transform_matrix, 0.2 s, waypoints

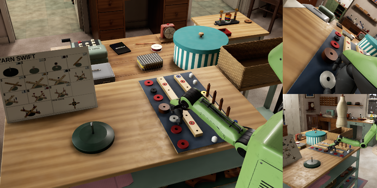R 592 -334 15, 0 0 -100, 86 -51 0, 30, tips 16 16 107, 16 79 107, 6 43 74, -10 40 66. Base. Camera -10 536 947, 55 -58 -60, -73 -69 1
matrix: 0.511 0.860 0.004 0.592 0.860 -0.511 0.002 -0.334 0.003 0.003 -1.000 0.015; gripper: 0.030; thumb: 0.016 0.016 0.107; index: 0.016 0.079 0.107; middle: 0.006 0.043 0.074; ring: -0.010 0.040 0.066
base: 0.000 0.000 0.000

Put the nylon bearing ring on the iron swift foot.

matrix: 0.506 0.863 0.004 0.592 0.863 -0.506 0.002 -0.334 0.003 0.002 -1.000 0.005; thumb: 0.016 0.015 0.107; middle: 0.006 0.043 0.075
